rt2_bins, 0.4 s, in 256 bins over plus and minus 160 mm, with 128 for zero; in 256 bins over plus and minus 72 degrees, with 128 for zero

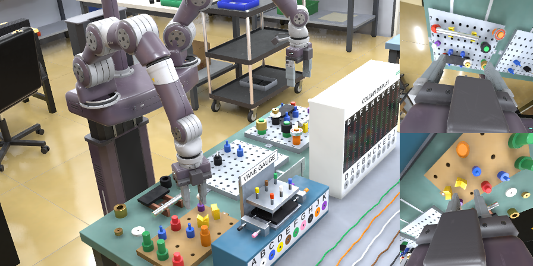R 485 -232 99, 0 0 -100, -44 -90 1, 36. L 403 423 216, 0 0 -100, 0 -100 0, 94. Base. Camera 1320 -1019 892, -63 63 -46, 74 67 -10

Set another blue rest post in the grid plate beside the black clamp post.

0 140 95 105 129 128 122 157 128 127 128 128 128 128 0 128 128 128
